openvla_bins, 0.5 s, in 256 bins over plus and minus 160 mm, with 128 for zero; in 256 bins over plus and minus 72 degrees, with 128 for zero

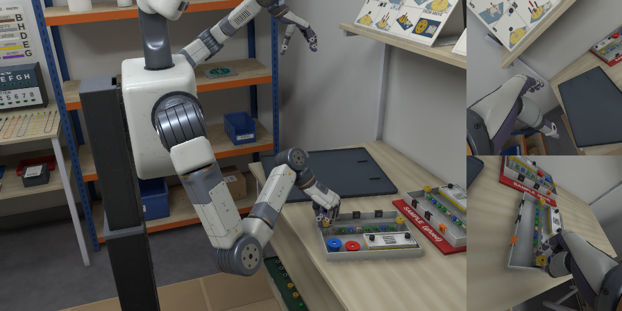R 275 197 1292, 5 90 43, 93 11 -34, 2, tips 3 34 124, 28 57 126, 6 45 69, -10 42 62, -21 40 56. L 229 -370 1518, 6 90 44, -97 15 -19, 96, tips 15 12 123, 21 -106 124, 4 -106 125, -13 -107 122, -28 -104 102. Base. Camera 814, -6 -90 -44

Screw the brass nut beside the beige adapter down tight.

128 128 128 128 128 128 0 133 127 127 123 130 127 128 128 128 128 128 128 128 128 128 128 128 128 128 128 128 255 128 128 128 128 128 128 128 128 128 128 128 128 128 128 128 128 128 128
